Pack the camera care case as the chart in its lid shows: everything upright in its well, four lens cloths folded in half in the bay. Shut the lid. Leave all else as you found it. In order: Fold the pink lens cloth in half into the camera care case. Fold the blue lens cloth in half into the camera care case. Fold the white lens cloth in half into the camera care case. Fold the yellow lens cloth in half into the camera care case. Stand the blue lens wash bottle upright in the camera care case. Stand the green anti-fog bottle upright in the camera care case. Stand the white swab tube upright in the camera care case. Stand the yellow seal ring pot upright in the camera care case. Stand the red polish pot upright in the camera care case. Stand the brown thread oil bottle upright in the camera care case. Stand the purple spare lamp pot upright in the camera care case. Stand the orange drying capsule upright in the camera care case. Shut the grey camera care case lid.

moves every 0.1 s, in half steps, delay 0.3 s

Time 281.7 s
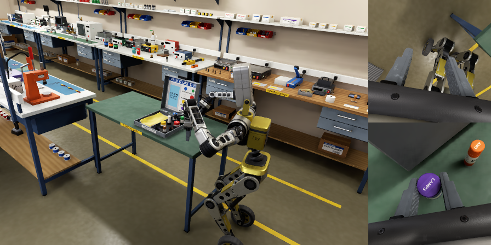C527 R537747777438573472459500591031e638697767 L515702591500600500517500598051e540680532

R488488420497518499500
R463490418497514499500
R448492414500512500500
R442494412500510500500e427490518 Le500500500
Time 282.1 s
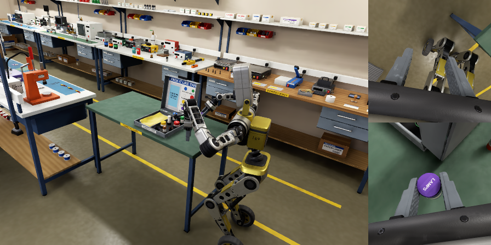C527 R547741760434573483475499597031e655695763 L515702591500600500517500598051e540680532

R438494416498510501500
R431490426498508501500
R424492434500506500500
R415492440500506500500
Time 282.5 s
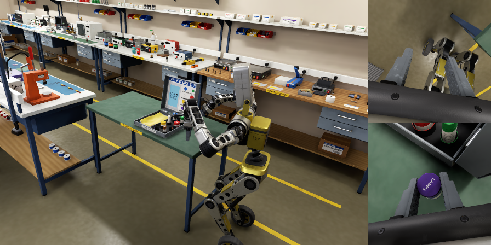C527 R537740743433573488482500598031e644695766 L515702591500600500517500598051e540680532

R409492445498506501500
R404492453500506500500e385490475
R407494463500504500500e396488468
R408496471500504500500e410496466
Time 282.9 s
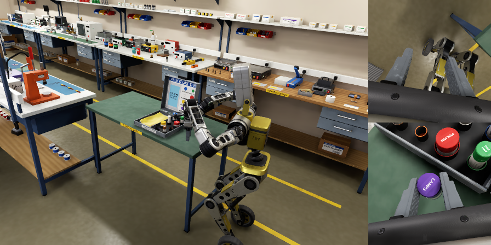C527 R518738727433573492488500599031e621693767 L515702591500600500517500598051e540680532

R402500483e416500461
R396500492501502502500e415500453
R392500503501502502500e422506450
R394500509e421508441
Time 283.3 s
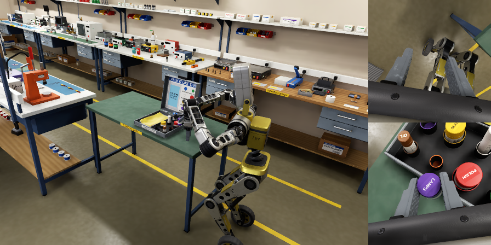C527 R497737719433574494491500600031e598691761 L515702591500600500517500598051e540680532

R404502511e432512443
R418502509e444510444 Le502496499
R436508505
R448514502501502502500
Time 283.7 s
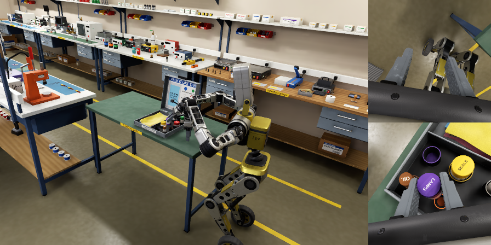C527 R474737719433574494492500600031e580692749 L515702591500600500517500598051e540680532

R456518500
R462522499
R471520500500500500500
R482516499
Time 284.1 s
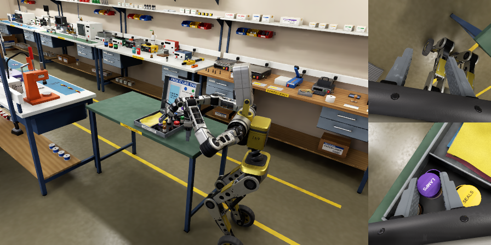C527 R460739719432573495492500600031e569695738 L515702591500600500517500598051e541680532

R491508500
hold
hold
R501500502
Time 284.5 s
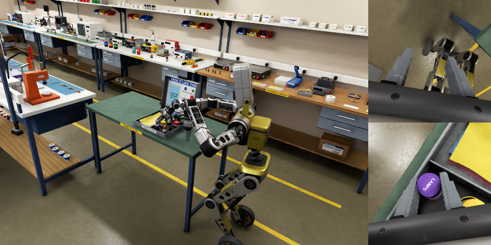C527 R455743719432573495492500600031e564699730 L515702591500600500517500598051e541680532

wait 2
R498504501
R498510501
R500516500
R500518500
R500518500
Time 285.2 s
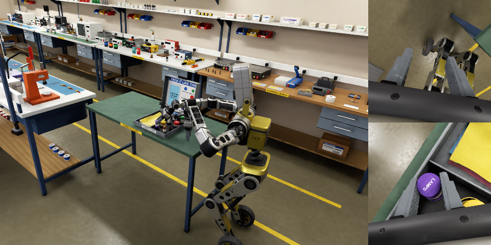C527 R455744719432573495492500600031e564699729 L515702591500600500517500598051e541680532

R499518498
R500520500
R501520502
R501514502
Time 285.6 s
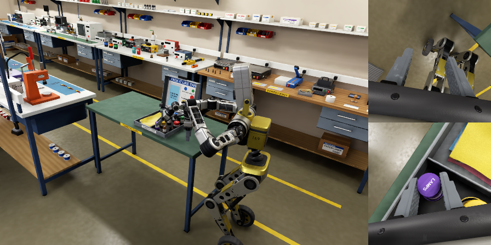C527 R455747719432573495492500600031e564701728 L515702591500600500517500598051e541680532

R503510501
hold
hold
hold
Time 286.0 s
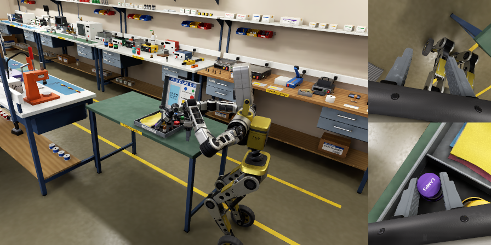C527 R454751719432573495492500600031e564703727 L515702591500600500517500598051e541680532

R501500502500500500514
hold
R500500500
hold
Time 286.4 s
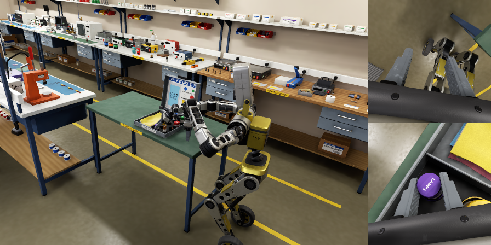C527 R455752719432573495492500600031e564704728 L515702591500600500517500598051e541680532

R504494498
R511484500
R519472503
R528462503
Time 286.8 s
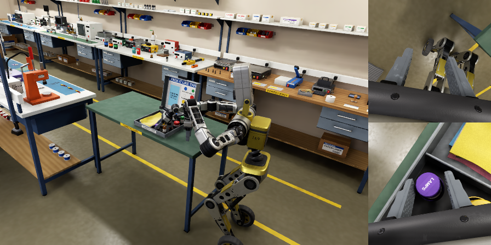C527 R455752719432573495492500600045e564704728 L515702591500600500517500598051e541680532

R534458502e527466545
R541460503
R552464503499500498500
R569468502
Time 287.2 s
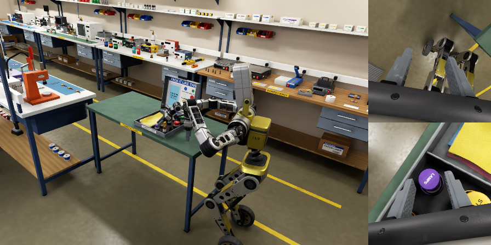C527 R458746719432573495492500600045e567700734 L515702591500600500517500598051e541680532

R582470502501500497500
R594472504500500496500
R601474505500500496500e573476555
R603478508500500496500e574476548
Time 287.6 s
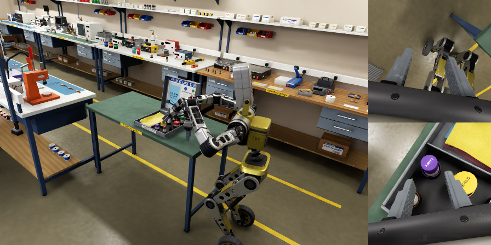C527 R470738720432573495493500600045e576694745 L515702591500600500517500598051e541680532

R599488514e576486542
R596498522498498496500
R595502530498498496497
R597508535500498496500
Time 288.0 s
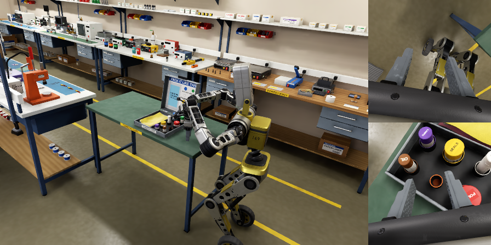C527 R491732721433575496493499600045e592689757 L515702591500600500517500598051e541680532

R597510539501496497500
R595512545
R589512552499494498500
R583512557
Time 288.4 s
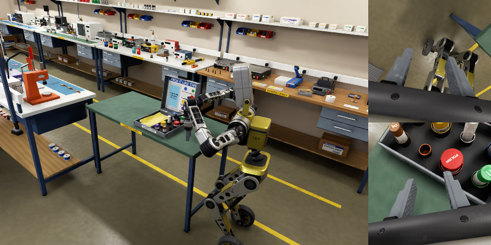C527 R512732727435576495492500600042e611689765 L515702591500600500517500598051e541680532

R572512566501494497500
R561510576501494497500
R552508586500494500500
R547508593500494500500
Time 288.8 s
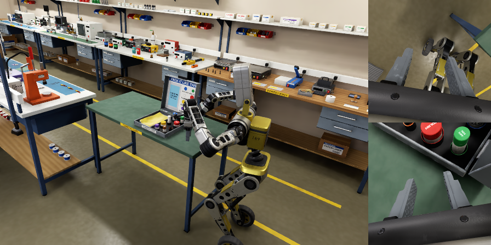C527 R532735738436576493489500599042e635692767 L515702591500600500517500598051e541680532

R538508595500494500500
R528506591500492500500
R514506579502492499500
R496508563502494499500
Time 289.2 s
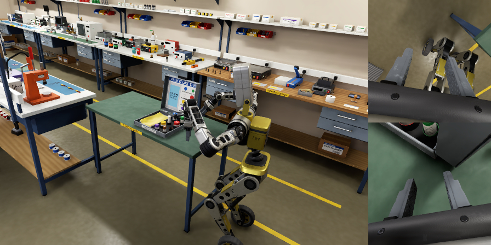C527 R544737756436576490484500599042e651694764 L515702591500600500517500598051e541680532

R473508556500494500500
R449508563500492500500e433494517 Le500500500
R432510568500492500500e412494518
R422510570501494502500e398498513
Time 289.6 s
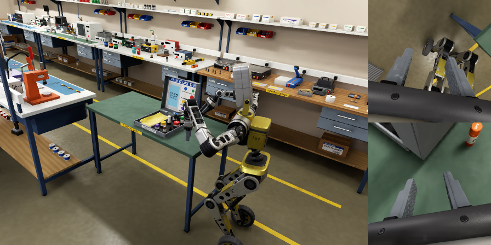C527 R547738773437576486479500598042e652695764 L515702591500600500517500598051e541680532

R431510560501496502500e406500505
R445506544501498502500
R467504528
R486502513
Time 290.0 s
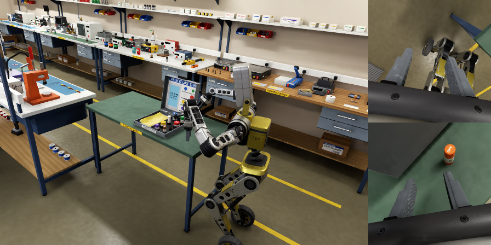C527 R534740787437576482473501596042e634694767 L515702591500600500517500598051e541680532

R497500503
hold
hold
R495508498
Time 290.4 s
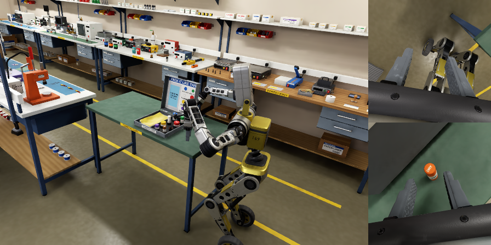C527 R526741794437576481472500596042e623694767 L515702591500600500517500598051e541680532

R488516497500500500497
R480528494
R476536491
R474538492
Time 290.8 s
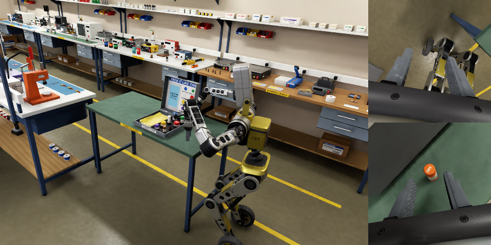C527 R525742794437575482472500596042e623695767 L515702591500600500517500598051e541680532

R475538494
R478530495
R485520496
R492510497
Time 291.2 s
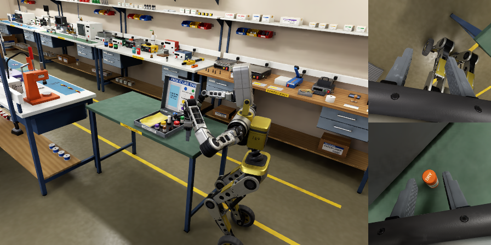C527 R520750792437576482472500596039e617698766 L515702591500600500517500598051e541680532

hold
hold
R503500501500500500470
hold
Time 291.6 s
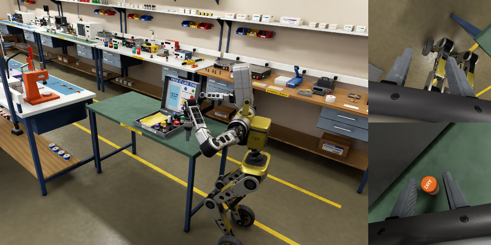C527 R517753791437576482472500596039e614700766 L515702591500600500517500598051e541680532

R500500500
hold
hold
hold
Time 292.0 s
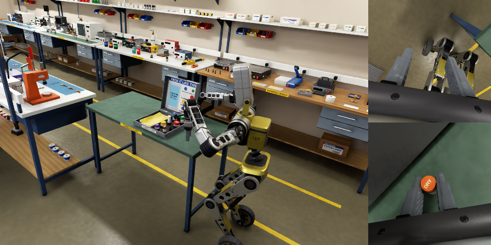C527 R518753791437576482472500596020e614700766 L515702591500600500517500598051e541680532

R503496501
R507490501
R512484501
R515482500
R528482489
R545480478
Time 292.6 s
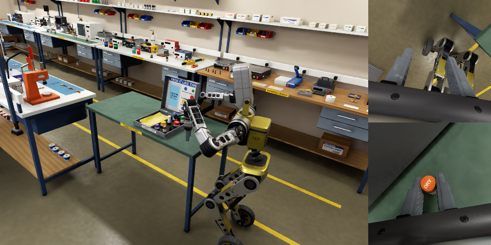C527 R518753791437576482472500596019e615699766 L515702591500600500517500598051e541680532

R564478462e587480507
R578476449500502500500
R580478439500504500500
R573482434497504499500
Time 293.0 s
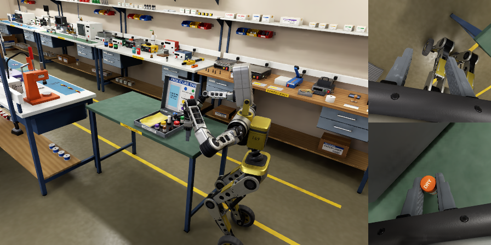C527 R524748789437576482472500596019e623697767 L515702591500600500517500598051e541680532

R559482423497504499500
R544484414500506500500
R517488416500506500500
R490490421
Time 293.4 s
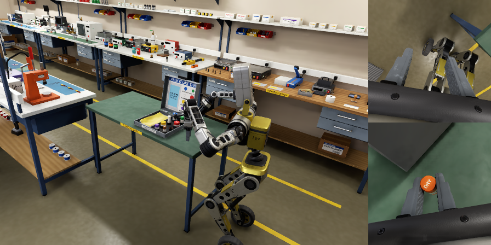C527 R541744777436575484475500597019e645695766 L515702591500600500517500598051e541680532

R468492420499502498500
R457492414500502500500
R450494413
R445496417e425488514 Le500500500
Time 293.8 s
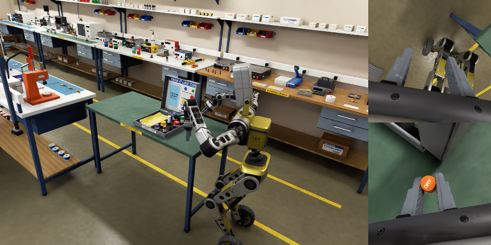C527 R545741759436575486479500598019e653695764 L515702591500600500517500598051e541680532

R437498423
R429496431
R422498439
R415496444
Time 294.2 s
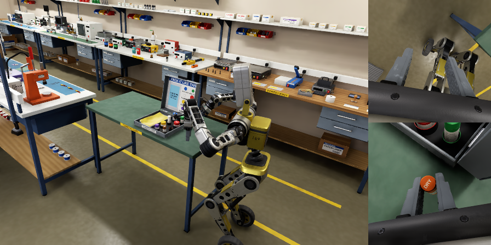C527 R535740740436576487480500598019e639694767 L515702591500600500517500598051e541680532

R414498451e397488481
R416498459
R421496472
R430498481
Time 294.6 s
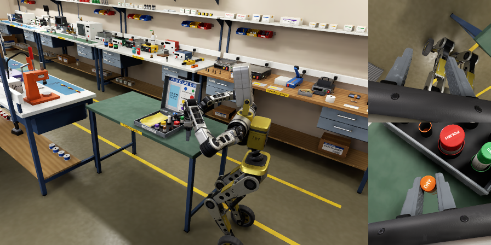C527 R520739728436576487480500598019e617692766 L515702591500600500517500598051e541680532

R433504493
R435510501
R437514507
R441514509
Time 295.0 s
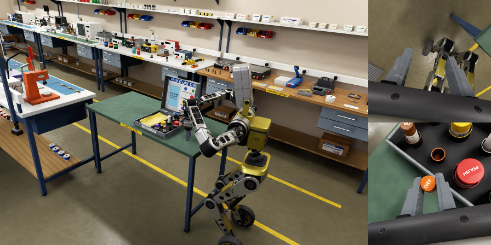C527 R501739719436576487480500598019e599691761 L515702591500600500517500598051e540680532

R454512510
R468510508
R485506505
hold
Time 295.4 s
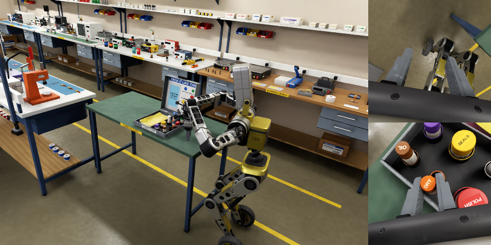C527 R487742720436576487480500598019e588693755 L515702591500600500517500598051e540680532

R501498502500502500500
hold
hold
R500502500
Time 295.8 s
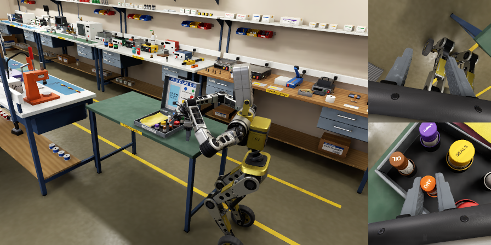C527 R482743721436576487480500598019e585695753 L515702591500600500517500598051e540680532

R502506499
R502510499
R502512499
R501516502e500500500
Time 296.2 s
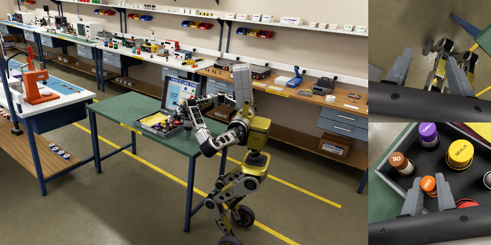C527 R482743721436576487481500598019e585695753 L515702591500600500517500598051e540680532

R501520502
R500522500
R500526500
R503526501
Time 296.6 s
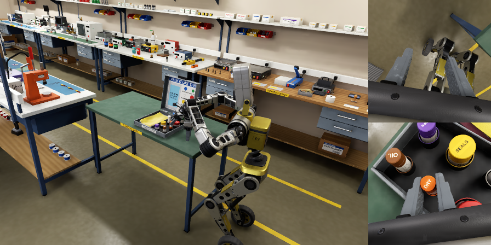C527 R483746721436576487481500598019e585695753 L515702591500600500517500598051e541680532

R502516499
hold
hold
R503500501
